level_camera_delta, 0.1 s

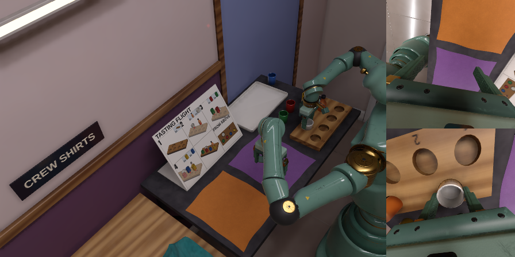R 403 1224 1231, -1 100 0, -66 -1 -75, 55. L 165 1088 871, 0 100 -1, -74 1 67, 110. Base. Camera 1276, -9 69 71, 99 12 0

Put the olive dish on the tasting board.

R500508500500500500494 B500500500
